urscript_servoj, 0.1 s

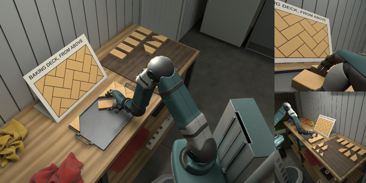R joints 52 41 128 -54 36, 425 -422 38, 60 -19 -78, 13 -94 33, 59, tips 15 10 125, 21 84 126, 4 83 126. Torso joints 639. Base. Camera 370 429 1114, -8 -65 -76, -100 9 3
servoj([0.9155, 0.7081, 2.2405, -0.9380, 0.6312])
rq_move(100)
set_thumb([0.015, 0.010, 0.125])
set_index([0.021, 0.084, 0.126])
set_middle([0.004, 0.083, 0.126])
set_torso([0.639])
set_base([0.000, 0.000, 0.0000])

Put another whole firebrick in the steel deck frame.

servoj([0.9255, 0.7210, 2.2184, -0.9401, 0.6241])
set_thumb([0.015, 0.009, 0.125])
set_middle([0.004, 0.084, 0.126])
set_base([0.000, 0.000, -0.0002])
